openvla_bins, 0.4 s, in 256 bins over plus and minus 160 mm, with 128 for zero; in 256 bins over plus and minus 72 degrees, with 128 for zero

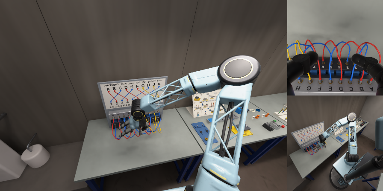R -49 260 848, -6 68 73, -98 10 -18, 64, tips 0 -45 170, 30 124 157, 0 43 172, -30 125 157. Base. Head -9 36. Camera 1005, 0 -81 -58

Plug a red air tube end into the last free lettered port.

130 130 123 129 128 127 107 128 128 128 128 128 128 128 128 128 128 128 128 128 128 128 128 128
